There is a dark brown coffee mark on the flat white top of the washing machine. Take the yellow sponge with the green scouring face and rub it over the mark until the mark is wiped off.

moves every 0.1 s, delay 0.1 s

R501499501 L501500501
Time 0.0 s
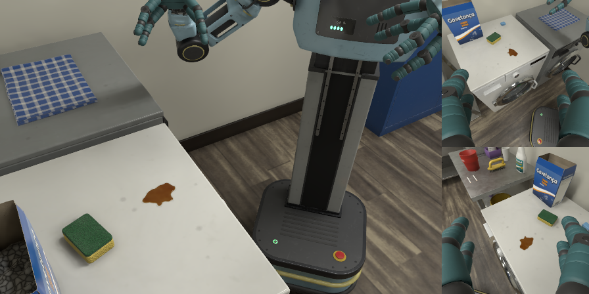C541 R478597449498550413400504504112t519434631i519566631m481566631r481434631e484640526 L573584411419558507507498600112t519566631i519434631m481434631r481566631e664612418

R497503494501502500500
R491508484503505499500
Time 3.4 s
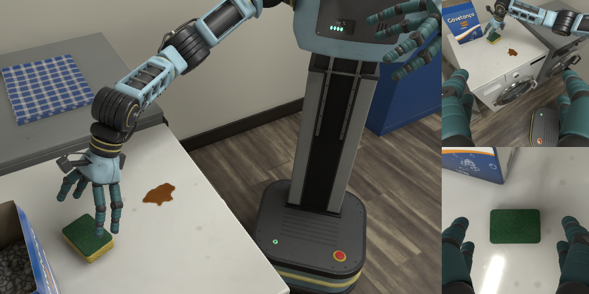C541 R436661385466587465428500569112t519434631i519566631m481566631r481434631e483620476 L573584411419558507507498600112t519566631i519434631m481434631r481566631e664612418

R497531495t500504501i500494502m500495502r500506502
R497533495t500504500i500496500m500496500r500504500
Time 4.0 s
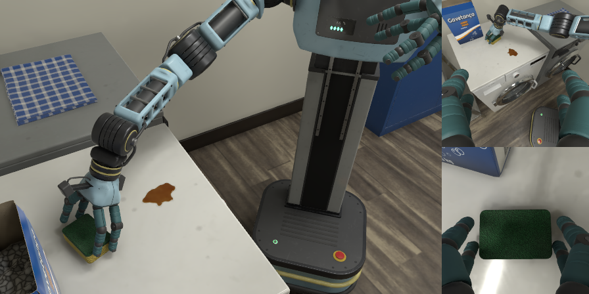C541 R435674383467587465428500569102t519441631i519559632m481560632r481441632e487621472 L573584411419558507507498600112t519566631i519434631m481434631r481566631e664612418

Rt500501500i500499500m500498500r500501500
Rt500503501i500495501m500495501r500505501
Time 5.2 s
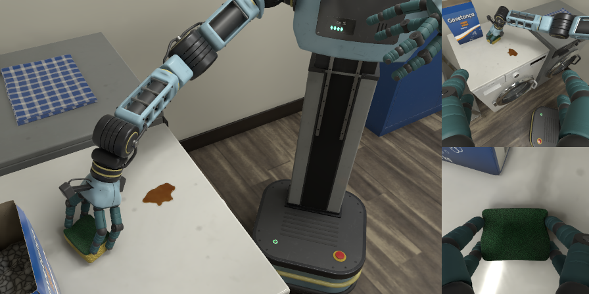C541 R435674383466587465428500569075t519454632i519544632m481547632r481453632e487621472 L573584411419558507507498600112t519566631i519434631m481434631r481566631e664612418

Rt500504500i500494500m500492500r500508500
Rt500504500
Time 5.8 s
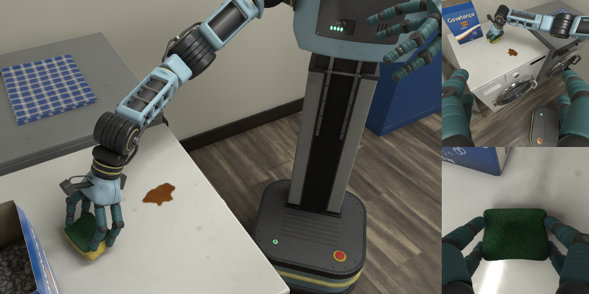C541 R436672384466587465428500569071t519456632i519543632m481546632r481455632e486621473 L573584411419558507507498600112t519566631i519434631m481434631r481566631e664612418

R536477536t500500499r500502500
R545484544
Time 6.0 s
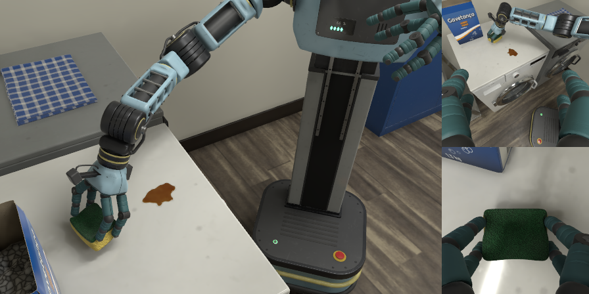C541 R440668388466587464428500569072t519456632i519544631m481546631r481454631e483624479 L573584411419558507507498600112t519566631i519434631m481434631r481566631e664612418

R548494546i500499500m500497500
R547504545
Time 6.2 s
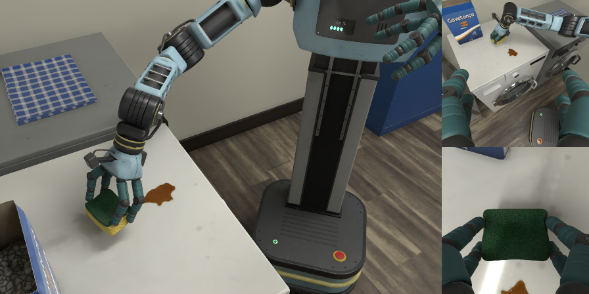C541 R447665395466587464428500569074t519455631i519545631m481547631r481453631e479627488 L573584412419558507507498600112t519566631i519434631m481434631r481566631e664612418

R540513537i500499500
R529518527
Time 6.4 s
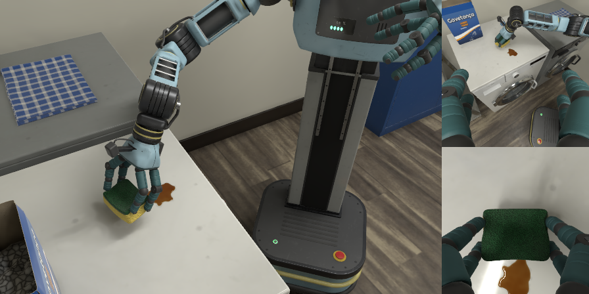C541 R455666402466587464428500569074t519455631i519545631m481547631r481453631e477628497 L573584412419558507507498600112t519566631i519434631m481434631r481566631e664612418

R518517517r500503500
R510511509m500497500
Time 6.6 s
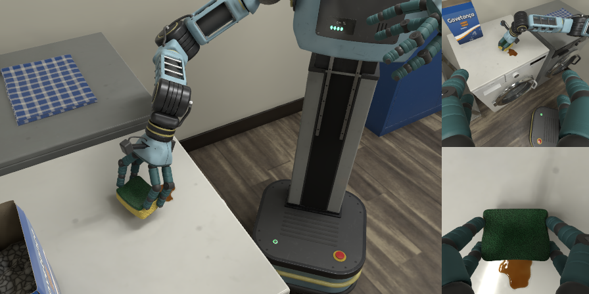C541 R460669406466587464428500569075t519455631i519546631m481548631r481453631e476629502 L573584412419558507507498600112t519566631i519434631m481434631r481566631e664612418

hold
hold
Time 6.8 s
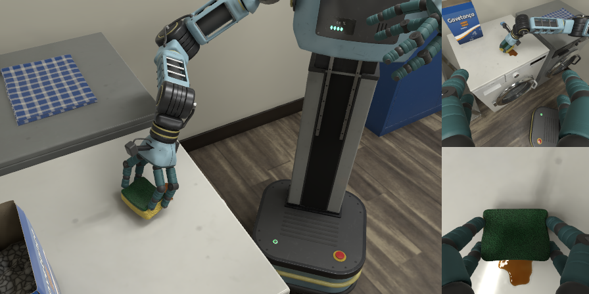C541 R461671408466587464428500569075t519455631i519546631m481548631r481452631e476630504 L573584411419558507507498600112t519566631i519434631m481434631r481566631e664612418

hold
hold
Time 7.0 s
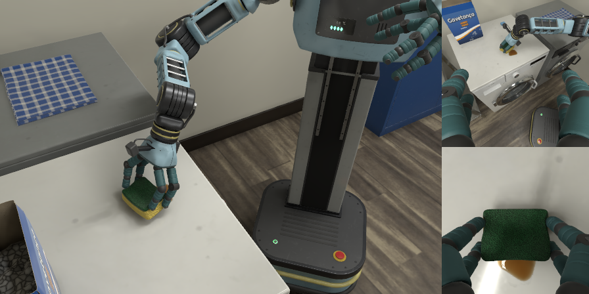C541 R461671408466587464428500569075t519455631i519546631m481548631r481452631e476630504 L573584411419558507507498600112t519566631i519434631m481434631r481566631e664612418

R500509501
R502517502
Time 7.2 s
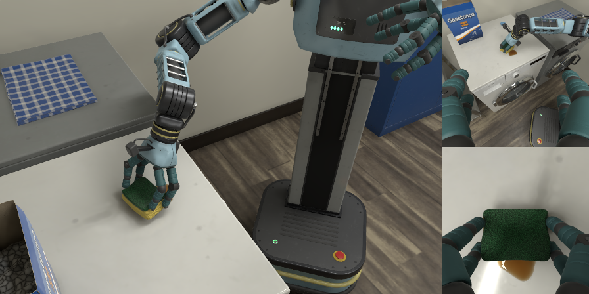C541 R461671408466587464428500569075t519455631i519546631m481548631r481452631e476630504 L573584411419558507507498600112t519566631i519434631m481434631r481566631e664612418

R511517507
R521509513
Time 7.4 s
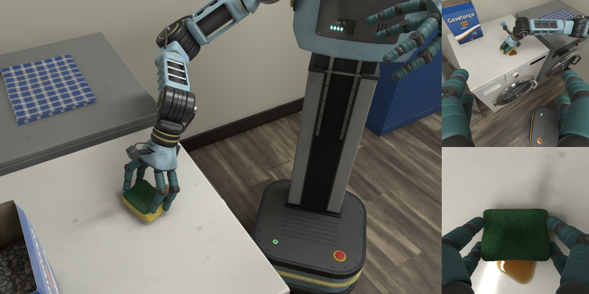C541 R461675408467587465428500569075t519455631i519546631m481548631r481452631e476630504 L573584411419558507507498600112t519566631i519434631m481434631r481566631e664612418

R533503526
R539501537
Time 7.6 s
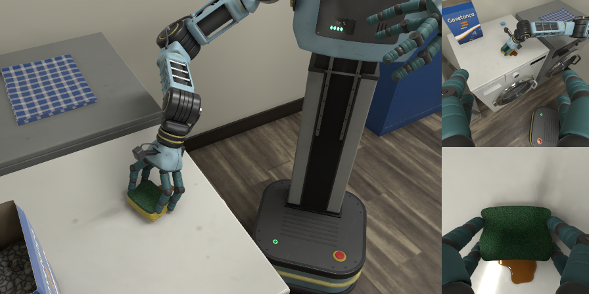C541 R466676411466587464428500569076t519454631i519547631m481548631r481453631e476631507 L573584411419558507507498600112t519566631i519434631m481434631r481566631e664612418

R535501541
R524501537
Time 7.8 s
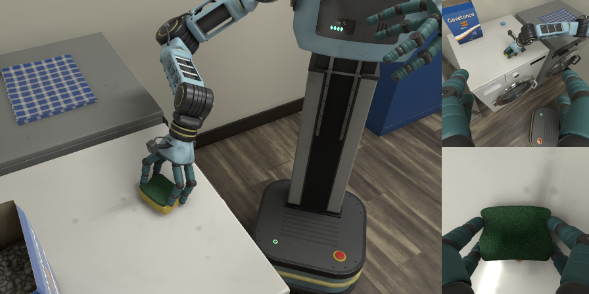C541 R473676418466587464428500569076t519454631i519547631m481548631r481453631e475629513 L574584411419558507507498600112t519566631i519434631m481434631r481566631e664612418

R504501520
R486501501
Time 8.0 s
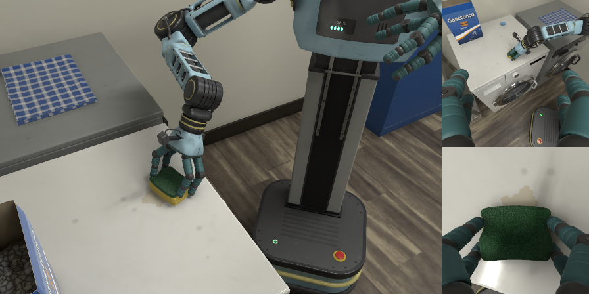C541 R475676423466587464427500569076t519454631i519547631m481548631r481452631e473627516 L574584412419558507507498600112t519566631i519434631m481434631r481566631e664612418

R471501480
R463501466
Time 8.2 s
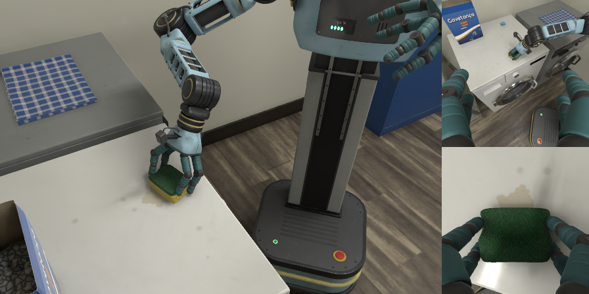C541 R473676422466587464427500569076t519454631i519547631m481548631r481452631e473627516 L574584412419558507507498600112t519566631i519434631m481434631r481566631e664612418

R466501461
R477500465
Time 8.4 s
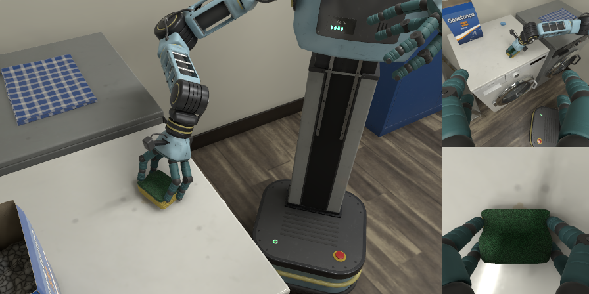C541 R466676416467587465428500569076t519454631i519547631m481548631r481452631e474628513 L574584412419558507507498600112t519566631i519434631m481434631r481566631e664612418

R497500482
R515500500
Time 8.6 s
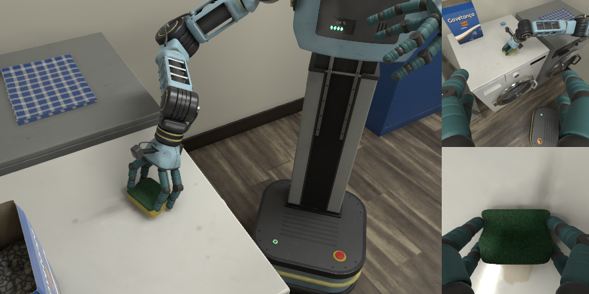C541 R462676409467588465428500569076t519454631i519547631m481548631r481452631e476630505 L573584411419558507507498600112t519566631i519434631m481434631r481566631e664612418

R531500521
R538500536
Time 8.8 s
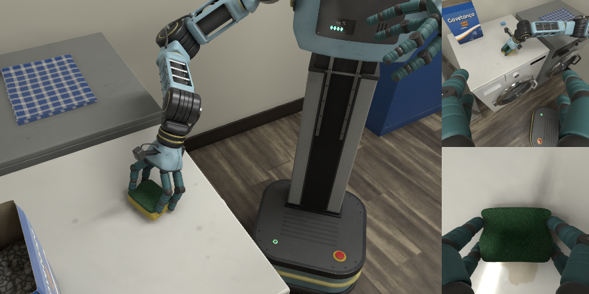C541 R467676411466587464428500569077t519454631i519547631m481549631r481452631e476630507 L573584411419558507507498600112t519566631i519434631m481434631r481566631e664612418

R535501541e494494530
R524501537e494492527
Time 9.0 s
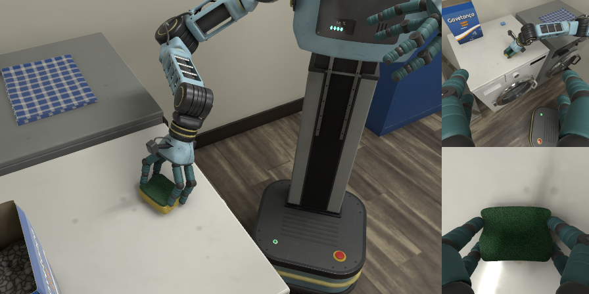C541 R472676416466587464428500569077t519454631i519547631m481549631r481452631e475630510 L573584411419558507507498600112t519566631i519434631m481434631r481566631e664612418

R504501520
R486501501
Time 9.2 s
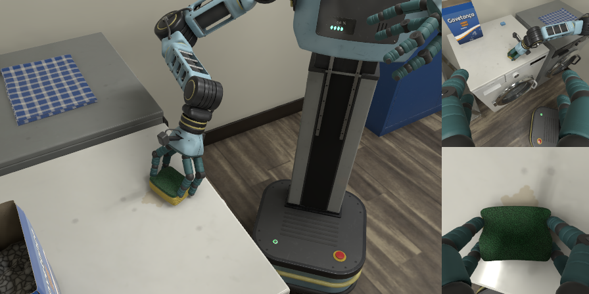C541 R475676422466587464428500569077t519454631i519547631m481548631r481452631e474628515 L574584412419558507507498600112t519566631i519434631m481434631r481566631e664612418

R471501480
R463500466
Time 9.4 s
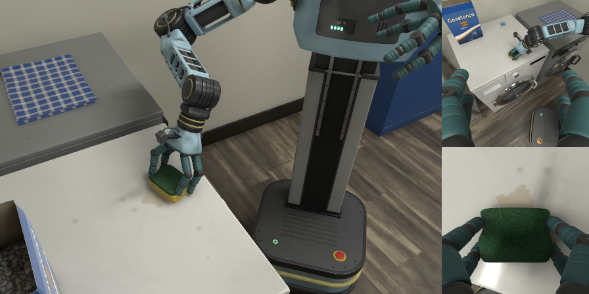C541 R471676421466587464428500569077t519454631i519547631m481548631r481452631e474628515 L574584412419558507507498600112t519566631i519434631m481434631r481566631e664612418

R466500461
R476500464
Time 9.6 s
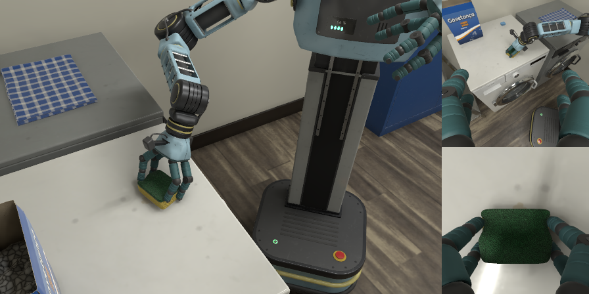C541 R465676414467587465428500569077t519454631i519547631m481548631r481452631e475629510 L574584412419558507507498600112t519566631i519434631m481434631r481566631e664612418

R487500476
hold
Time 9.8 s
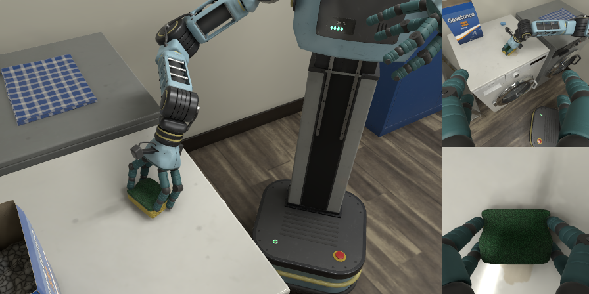C541 R462676410467588465428500569077t519454631i519547631m481548631r481452631e476630507 L573584411419558507507498600112t519566631i519434631m481434631r481566631e664612418

hold
hold
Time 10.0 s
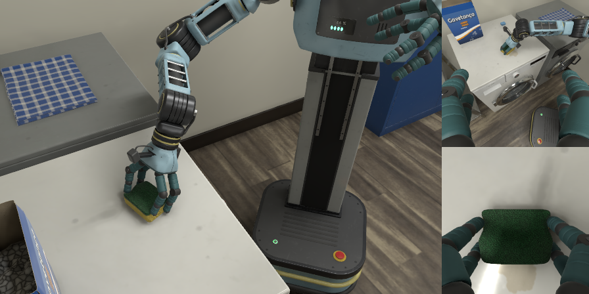C541 R461676408467587465428500569077t519454631i519547631m481548631r481452631e476631504 L574584412419558507507498600112t519566631i519434631m481434631r481566631e664612418

hold
hold
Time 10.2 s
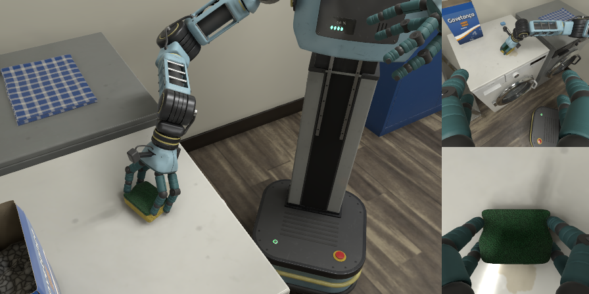C541 R461676408467587465428500569077t519454631i519547631m481548631r481452631e476631504 L574584412419558507507498600112t519566631i519434631m481434631r481566631e664612418

R497492497
R493484493
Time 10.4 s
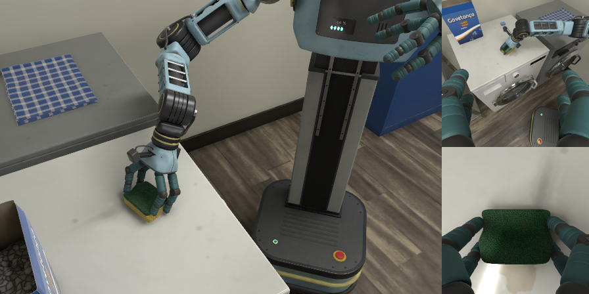C541 R461675408467587465428500569077t519454631i519547631m481548631r481452631e476630504 L574584411419558507507498600112t519566631i519434631m481434631r481566631e664612418

R484477485
R475476477
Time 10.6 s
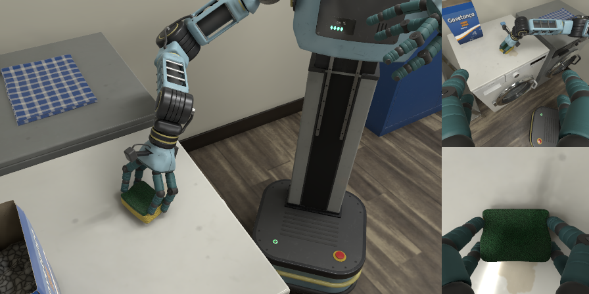C541 R459672406467587465428500569076t519454631i519547631m481548631r481452631e476630502 L573584411419558507507498600112t519566631i519434631m481434631r481566631e664612418

R467480468
R461486462
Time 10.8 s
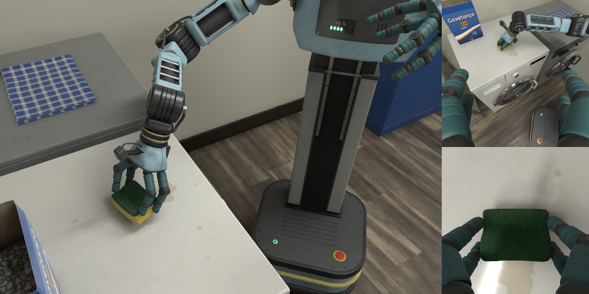C541 R455669402467587465428500569076t519454631i519546631m481548631r481452631e476629499 L573584411419558507507498600112t519566631i519434631m481434631r481566631e664612418

R458495459
R458504460
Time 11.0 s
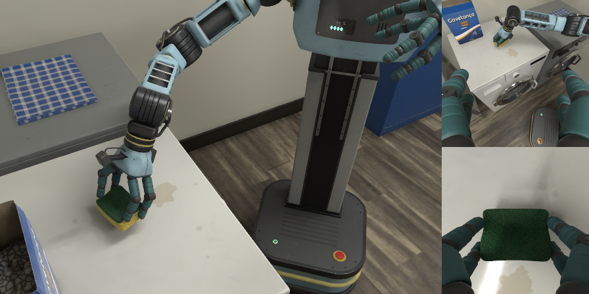C541 R448667396467588465428500569076t519454631i519546631m481548631r481452631e478627492 L573584411419559507507498600112t519566631i519434631m481434631r481566631e664612418

R465511467
R474516476
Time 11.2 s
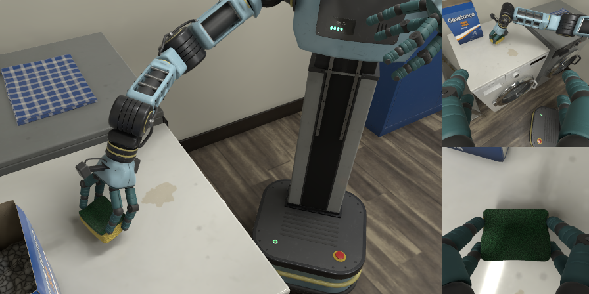C541 R439669387468588465428501569076t519454631i519546631m481548631r481452631e482623479 L573584411419559507507498600112t519566631i519434631m481434631r481566631e664612418

R485515485
R492512493
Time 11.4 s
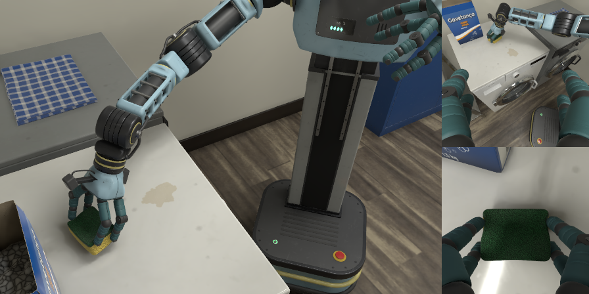C541 R436671385468588465428501569076t519454631i519546631m481548631r481452631e484622476 L573584411419559507507498600112t519566631i519434631m481434631r481566631e664612418

R497507498
hold
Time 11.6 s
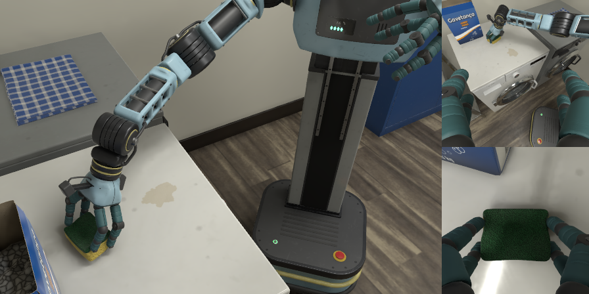C541 R435674383467588465427500569076t519454631i519546631m481548631r481452631e486620472 L573584411419558507507498600112t519566631i519434631m481434631r481566631e664612418

hold
hold
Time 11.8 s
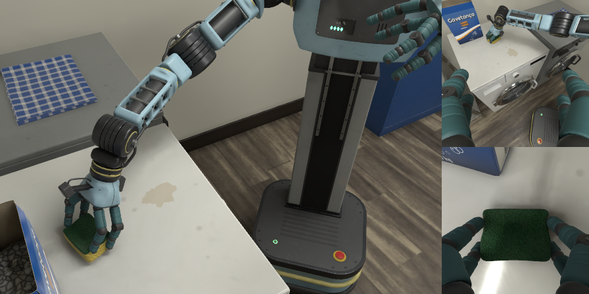C541 R435674383467587465427500569076t519454631i519546631m481548631r481452631e487620472 L573584411419558507507498600112t519566631i519434631m481434631r481566631e664612418

Rt500501500i500498500
Rt500498501i500501501m500500501r500500501
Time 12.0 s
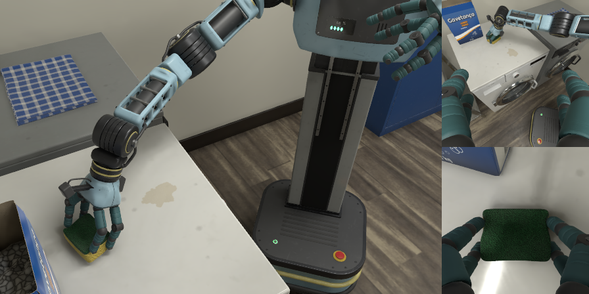C541 R435674383467587465427500569076t519454631i519546631m481548631r481452631e487620472 L573584411419558507507498600112t519566631i519434631m481434631r481566631e664612418

Rt500492501i500508501m500506501r500494501
Rt500488500i500511500m500509500r500490500
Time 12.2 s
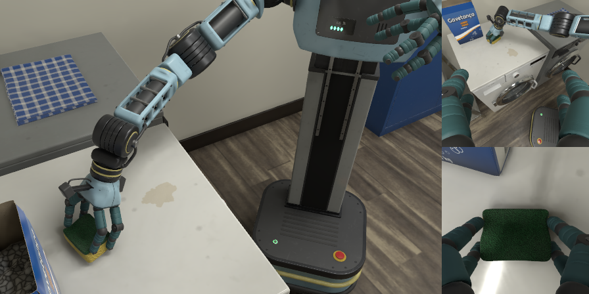C541 R435674383466587465427500569079t519452631i519548631m481550631r481450631e487620472 L573584411419558507507498600112t519566631i519434631m481434631r481566631e664612418

Rt500490500i500510500m500508500r500491500
Rm500506500
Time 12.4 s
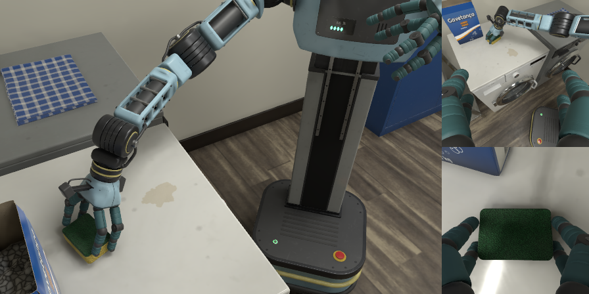C541 R435674383466587465428500569096t519443631i519556631m481556631r481443631e487620472 L573584411419558507507498600112t519566631i519434631m481434631r481566631e664612418

Rm500503500r500497500
Ri500501500
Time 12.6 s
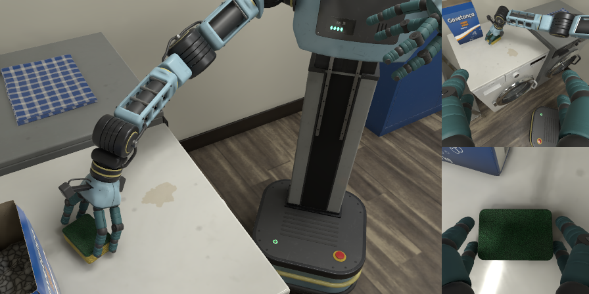C541 R435674383466587465428500569102t519441631i519559631m481559631r481441631e487620472 L573584411419558507507498600112t519566631i519434631m481434631r481566631e664612418

R501498502t500496500i500504500m500504500r500496500
R501489502i500504500
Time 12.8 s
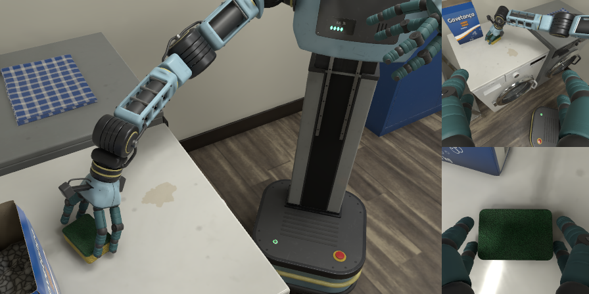C541 R435674383466587465428500569104t519440631i519560631m481560631r481440631e487620472 L573584411419558507507498600112t519566631i519434631m481434631r481566631e664612418

R502478503t500494500i500506500m500506500r500494500
R505463506
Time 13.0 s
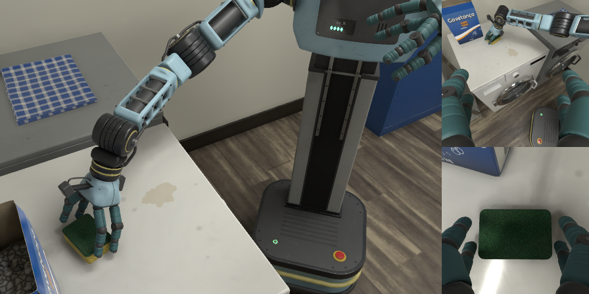C541 R435673383467587465428500569109t519437631i519562631m481563631r481437631e486620472 L573584411419558507507498600112t519566631i519434631m481434631r481566631e664612418

R509452511e487498515
R514445519
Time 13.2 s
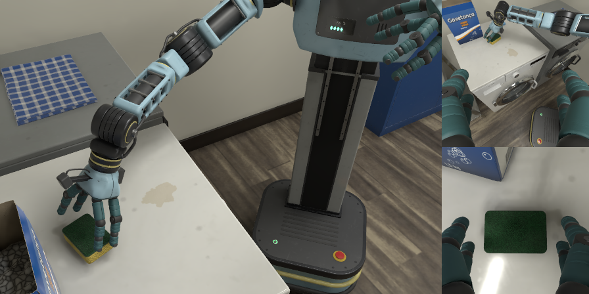C541 R435666384466587464428500569112t519434631i519565631m481566631r481434631e485619474 L573584411419558507507498600112t519566631i519434631m481434631r481566631e664612418

R518443526
R520450529
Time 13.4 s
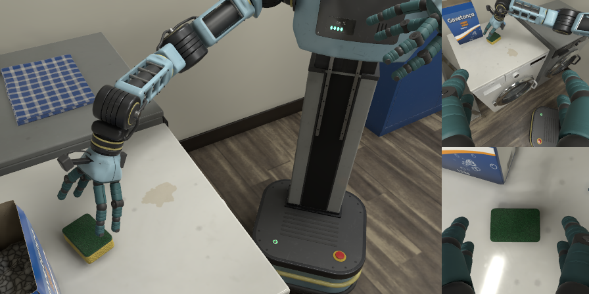C541 R438655388466587464428500569112t519434631i519566631m481566631r481434631e480620480 L573584411419558507507498600112t519566631i519434631m481434631r481566631e664612418

R520460528
R515475520
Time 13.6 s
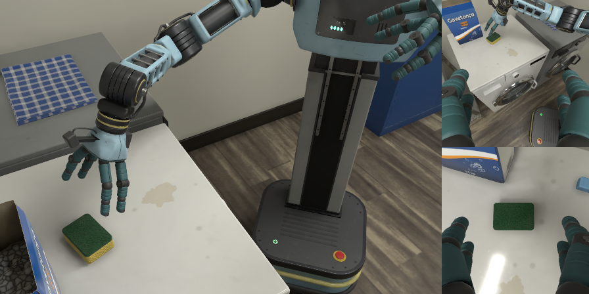C541 R441649392466587464428500569112t519434631i519566631m481566631r481434631e478619483 L573584412419558507507498600112t519566631i519434631m481434631r481566631e664612418

hold
hold
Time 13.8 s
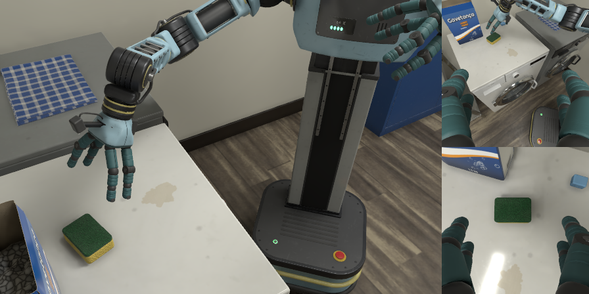C541 R444644395466587464427500569112t519434631i519566631m481566631r481434631e476619487 L573584412419558507507498600112t519566631i519434631m481434631r481566631e664612418

hold
hold
